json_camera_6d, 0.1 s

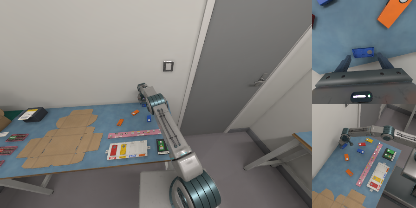R -108 -5 1038, 2 58 82, -99 -9 9, 81. Base. Camera 734, 0 -73 -68
{"arm": {"position": [-0.108, -0.005, 1.038], "rotation": [-0.125, 0.812, -0.570, -0.992, -0.091, 0.088], "gripper": 0.081}, "base": [0.000, 0.000, 0.000]}

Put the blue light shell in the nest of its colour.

{"arm": {"position": [-0.107, 0.000, 1.042], "rotation": [-0.125, 0.813, -0.569, -0.992, -0.091, 0.088], "gripper": 0.081}, "base": [0.000, 0.000, 0.000]}
